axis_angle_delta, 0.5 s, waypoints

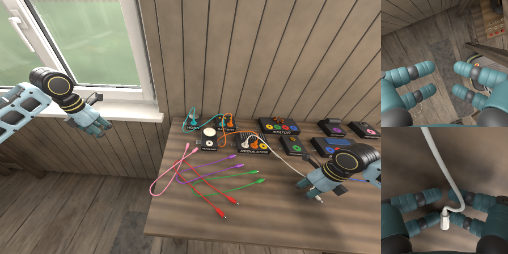R 402 -406 -8, 3 1 -100, 40 -92 1, 6, tips 19 -11 109, 19 12 109, -19 14 108, -19 -13 108. L 487 377 146, 16 -6 -98, -34 -94 0, 21, tips 19 19 109, 19 -19 109, -19 -19 109, -19 19 109. Base. Camera 134 8 528, 73 6 -68, 8 -100 0

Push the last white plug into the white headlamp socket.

right position: 0.0 0.0 -0.4; rotation: 0.89 -0.45 0.10 0.3; gripper: 0.0; thumb: 0.0 0.9 0.0; index: 0.0 -0.9 0.0; middle: 0.0 0.2 0.2; ring: 0.0 -0.2 0.2
left position: 0.0 0.0 0.0; rotation: 0.80 0.59 0.12 0.1; gripper: 2.1; thumb: 0.0 0.0 0.0; index: 0.0 0.0 0.0; middle: 0.0 0.0 -0.1; ring: 0.0 0.0 0.0
base: 0.0 0.0 0.0
